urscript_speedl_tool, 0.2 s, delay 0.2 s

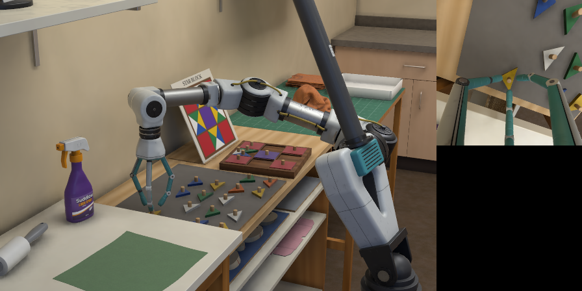R -190 781 1801, 0 100 0, 85 1 -53, 36, tips 0 -24 199, 21 12 199, -21 12 199. Base. Camera 1590, 0 32 95, 100 0 0

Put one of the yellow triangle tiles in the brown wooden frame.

speedl(in_tool([0.000, -0.001, 0.054, 0.00, 0.00, 0.00]), a=5)
rq_move(234)
set_thumb([0.000, 0.034, 0.005])
set_index([-0.033, -0.021, 0.005])
set_middle([0.028, -0.017, 0.005])
set_base([0.000, 0.000, 0.00])
